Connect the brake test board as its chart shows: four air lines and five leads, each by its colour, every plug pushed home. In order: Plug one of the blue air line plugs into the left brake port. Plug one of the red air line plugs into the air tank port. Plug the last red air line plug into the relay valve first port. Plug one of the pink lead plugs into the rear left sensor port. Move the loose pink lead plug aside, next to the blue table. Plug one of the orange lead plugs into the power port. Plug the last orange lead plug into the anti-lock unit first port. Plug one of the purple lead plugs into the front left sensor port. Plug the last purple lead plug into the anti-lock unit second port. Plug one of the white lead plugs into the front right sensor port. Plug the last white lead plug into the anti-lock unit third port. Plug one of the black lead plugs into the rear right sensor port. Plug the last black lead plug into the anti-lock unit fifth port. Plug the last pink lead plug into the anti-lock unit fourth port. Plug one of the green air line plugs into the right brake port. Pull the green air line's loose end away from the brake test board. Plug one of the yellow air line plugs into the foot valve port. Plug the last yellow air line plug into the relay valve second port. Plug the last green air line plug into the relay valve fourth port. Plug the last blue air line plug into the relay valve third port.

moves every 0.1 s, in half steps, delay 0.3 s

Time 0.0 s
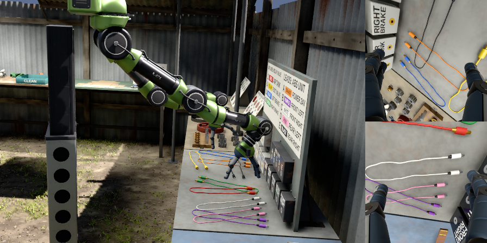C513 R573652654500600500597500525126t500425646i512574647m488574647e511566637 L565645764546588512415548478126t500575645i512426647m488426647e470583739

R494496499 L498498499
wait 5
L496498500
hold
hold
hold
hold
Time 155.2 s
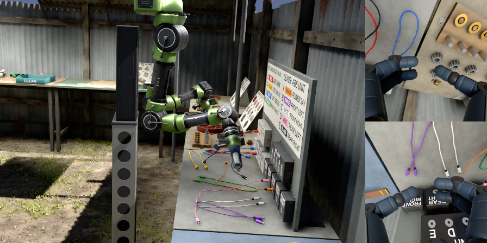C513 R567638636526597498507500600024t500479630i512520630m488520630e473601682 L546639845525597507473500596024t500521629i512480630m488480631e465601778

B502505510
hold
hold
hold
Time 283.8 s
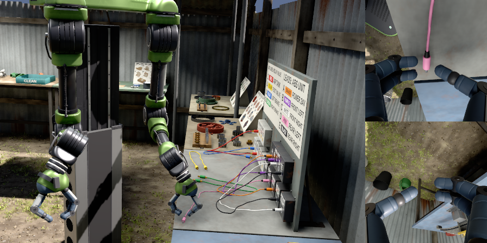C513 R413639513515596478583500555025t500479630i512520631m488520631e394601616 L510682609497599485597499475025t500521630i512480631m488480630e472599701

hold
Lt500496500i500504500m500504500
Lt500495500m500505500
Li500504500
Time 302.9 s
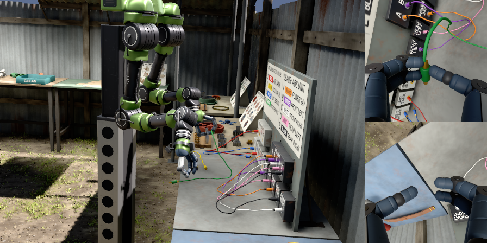C513 R513639611524596489542500591025t500479630i512520631m488520631e443601689 L547624728574552457439579491007t500512627i512489630m488488630e455593813

L602588587581536487500
L593606579584544498500
L584620569585550510500
L575628561585556522500
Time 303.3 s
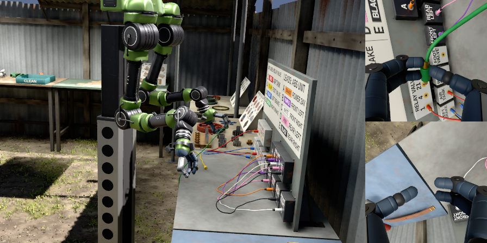C513 R513639611524596489542500591025t500479630i512520631m488520631e443601689 L566625743578546459465588533007t500512627i512489630m488488630e454596802

L571632553583558533500
L569630548580562542500
L570620539575560549500
L572606533570558555500
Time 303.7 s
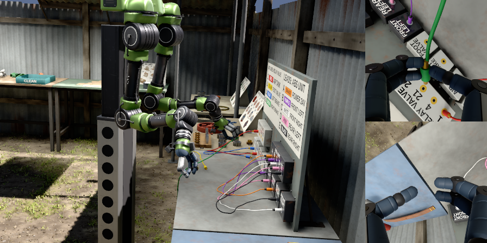C513 R513639611524596489542500591025t500479630i512520631m488520631e443601689 L581644755566567465481560578007t500512627i512489630m488488630e467601791

L571582525557546552500
L569554514540530541500
L552528507521514527500
L528512503510504514500
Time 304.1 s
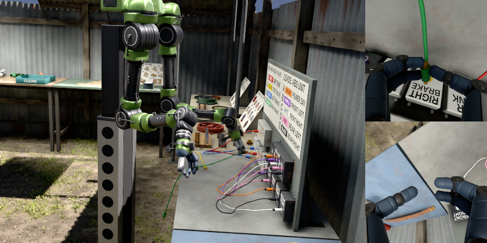C513 R513639611524596489542500591025t500479630i512520631m488520631e443601689 L592666763534592483504516599007t500512627i512489630m488488630e491602782

hold
hold
hold
hold
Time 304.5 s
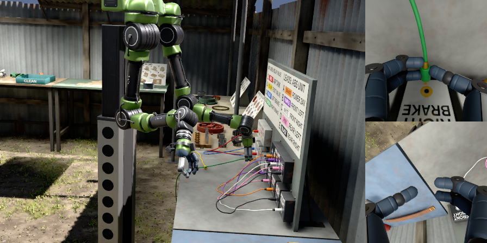C513 R513639611524596489542500591025t500479630i512520631m488520631e443601689 L602674765514599497516501599007t500512627i512489630m488488630e511598776

hold
hold
L501498498
hold
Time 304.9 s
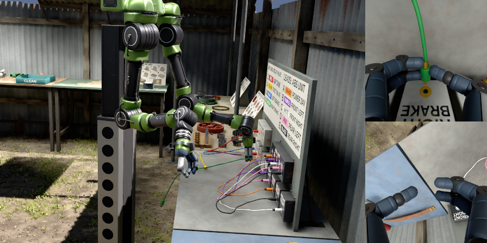C513 R513639611524596489542500591025t500479630i512520631m488520631e443601689 L602674765514599498515500599007t500512627i512489630m488488630e512598775

hold
hold
hold
hold
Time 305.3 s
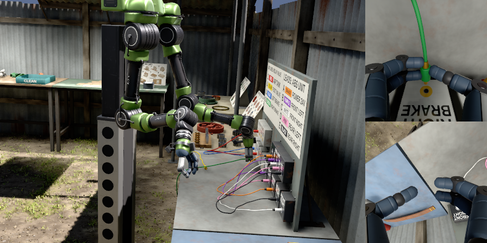C513 R513639611524596489542500591025t500479630i512520631m488520631e443601689 L602674765514599498515500599007t500512627i512489630m488488630e512598775

hold
hold
L497498501
hold
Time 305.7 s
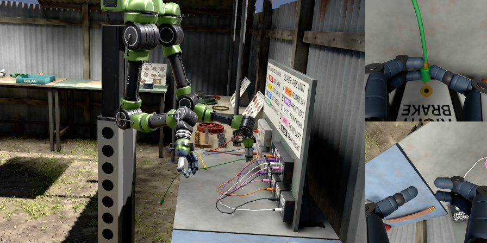C513 R513639611524596489542500591025t500479630i512520631m488520631e443601689 L602674765514599498515500599007t500512627i512489630m488488630e512598775

hold
hold
hold
hold
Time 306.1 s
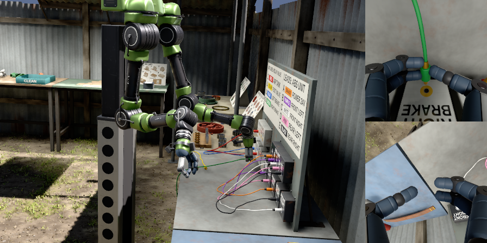C513 R513639611524596489542500591025t500479630i512520631m488520631e443601689 L602674765514599498515500599007t500512627i512489630m488488630e512598775

hold
hold
hold
hold
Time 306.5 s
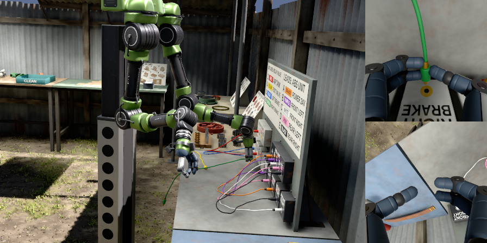C513 R513639611524596489542500591025t500479630i512520631m488520631e443601689 L602674765514599498515500599007t500512627i512489630m488488630e512598775

hold
hold
hold
hold
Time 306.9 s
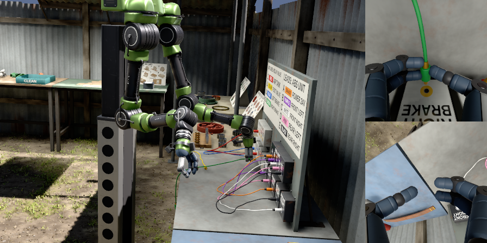C513 R513639611524596489542500591025t500479630i512520631m488520631e443601689 L602674765514599498515500599007t500512627i512489630m488488630e512598775

hold
hold
hold
hold
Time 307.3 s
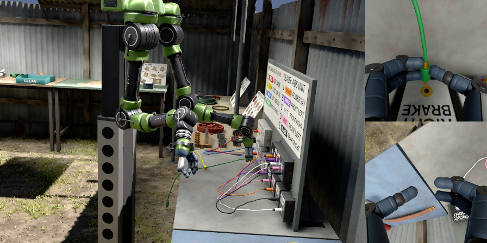C513 R513639611524596489542500591025t500479630i512520631m488520631e443601689 L602674765514599498515500599007t500512627i512489630m488488630e512598775

hold
hold
L506496501498500499500
L513496501
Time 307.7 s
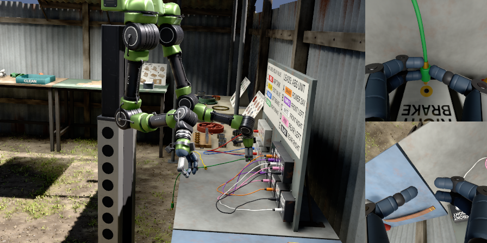C513 R513639611524596489542500591025t500479630i512520631m488520631e443601689 L602674765514599498515500599007t500512627i512489630m488488630e512598775

L518494502
L519496500
L519498500
L519498500
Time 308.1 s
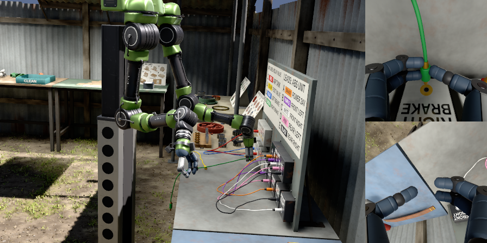C513 R513639611524596489542500591025t500479630i512520631m488520631e443601689 L603674765514599498515500599007t500512627i512489630m488488630e513598775

L518498502
L516498501
L522496499
L524496499
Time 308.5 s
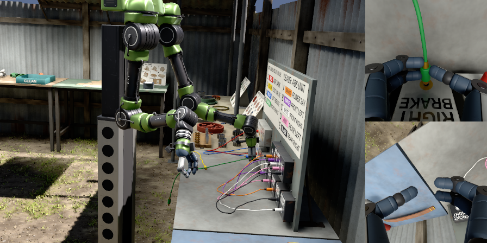C513 R513639611524596489542500591025t500479630i512520631m488520631e443601689 L607673764514599497515500599007t500512627i512489630m488488630e516597774

L527496498
L526496500
L524492499
hold
